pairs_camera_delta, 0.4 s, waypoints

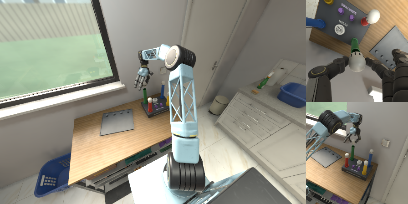R -89 -188 1051, -5 75 66, -63 49 -61, 36, tips 0 -31 175, 30 98 175, 0 28 178, -30 94 177. Base. Camera 938, 0 -72 -69

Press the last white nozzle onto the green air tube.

position x=+2 y=+4 z=+7 rotation rx=+0.2 ry=+0.2 rz=-0.1 grip=-15 thumb thumb_x=+0 thumb_y=+34 thumb_z=-15 index index_x=+0 index_y=+0 index_z=+0 middle middle_x=+0 middle_y=-50 middle_z=-27 ring ring_x=+0 ring_y=+0 ring_z=+0 | base forward=+0 left=+0 turn_left=+0.0
